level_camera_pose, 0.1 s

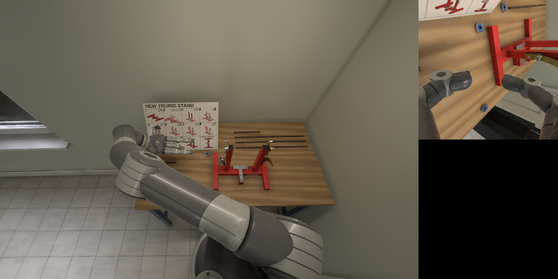R -158 824 471, 76 65 9, 65 -73 -22, 38, tips 0 -34 159, 30 122 160, 0 28 160, -30 125 157. Base. Camera 981, 0 83 55, 100 0 0
R460706368576565509565427478038t500500500i500500500m500500500r500500500 B500500500

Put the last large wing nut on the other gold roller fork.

R446714371555583509583448481036t500503498i500504497m500501500r500501500
